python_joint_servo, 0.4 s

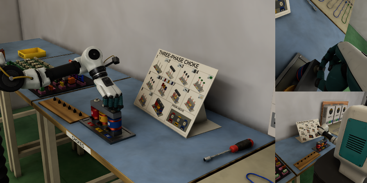R joints 21 18 75 -19 -90 79, 469 -472 102, 0 0 -100, 8 -100 0, 0, tips 16 35 106, 19 54 107, 6 45 65, -10 42 57, -22 42 52. Torso joints 447. Base. Camera -215 -1544 663, 56 75 -35, 80 -60 -1
arm.servo_j([0.368, 0.317, 1.308, -0.336, -1.567, 1.371])
arm.gripper.move(0.000)
arm.move_thumb(0.016, 0.035, 0.106)
arm.move_index(0.019, 0.054, 0.107)
arm.move_middle(0.006, 0.045, 0.065)
arm.move_ring(-0.010, 0.042, 0.057)
arm.move_little(-0.022, 0.042, 0.052)
torso.move(0.447)
base.move(0.000, 0.000, 0.000)

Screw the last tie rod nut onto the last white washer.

arm.servo_j([0.690, 0.260, 0.812, -0.370, -1.829, 2.027])
arm.gripper.move(0.001)
arm.move_thumb(0.018, 0.038, 0.105)
arm.move_index(0.019, 0.051, 0.106)
arm.move_little(-0.021, 0.042, 0.052)
